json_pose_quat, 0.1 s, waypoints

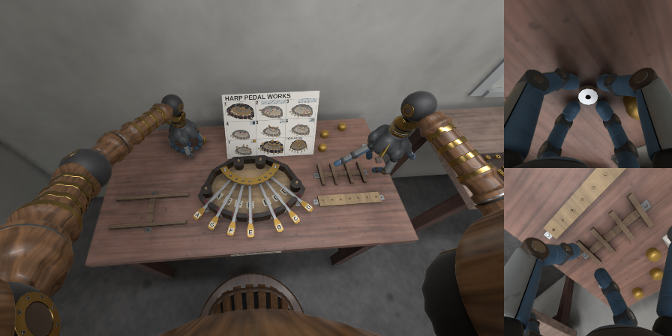R 549 -499 199, 0 0 -100, 100 3 0, 38, tips 0 -29 179, 143 0 160, 0 28 179, -146 0 158. L 802 246 18, 0 0 -100, 99 17 0, 43, tips 0 31 179, 31 0 179, 0 -31 178, -31 0 179. Base. Head -4 58. Camera 106 -7 933, 52 -4 -85, -8 -100 0
{"right": {"position": [0.549, -0.499, 0.199], "rotation": [0.001, 0.698, 0.716, 0.002], "gripper": 0.038, "thumb": [0.000, -0.029, 0.179], "index": [0.143, 0.000, 0.160], "middle": [0.000, 0.028, 0.179], "ring": [-0.146, 0.000, 0.158]}, "left": {"position": [0.802, 0.246, 0.018], "rotation": [0.000, -0.645, -0.765, 0.003], "gripper": 0.043, "thumb": [0.000, 0.031, 0.179], "index": [0.031, 0.000, 0.179], "middle": [0.000, -0.031, 0.178], "ring": [-0.031, 0.000, 0.179]}, "base": [0.000, 0.000, 0.000], "head": [-0.076, 1.013]}

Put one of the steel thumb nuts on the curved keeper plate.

{"right": {"position": [0.549, -0.499, 0.198], "rotation": [0.002, 0.698, 0.716, 0.003], "index": [0.147, 0.000, 0.156], "middle": [0.000, 0.029, 0.179], "ring": [-0.145, 0.000, 0.158]}, "left": {"rotation": [0.000, -0.646, -0.763, 0.002], "gripper": 0.038, "thumb": [0.000, 0.027, 0.179], "index": [0.026, 0.000, 0.179], "middle": [0.000, -0.027, 0.178], "ring": [-0.026, 0.000, 0.179]}, "base": [0.000, 0.001, 0.000], "head": [-0.081, 1.015]}
